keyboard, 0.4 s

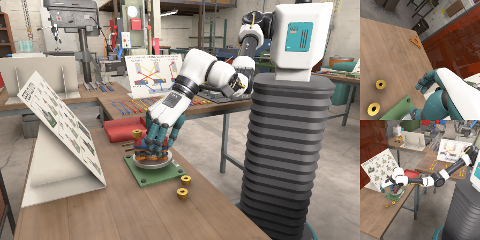R -40 257 540, -20 97 14, -57 0 -82, 38, tips 15 20 124, 24 73 126, 6 73 126, -10 40 66, -22 39 59. Base. Camera 373, 0 33 95, 100 -1 0

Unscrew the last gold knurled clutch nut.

> a38 r36 w37 i8 e11 j9 x1
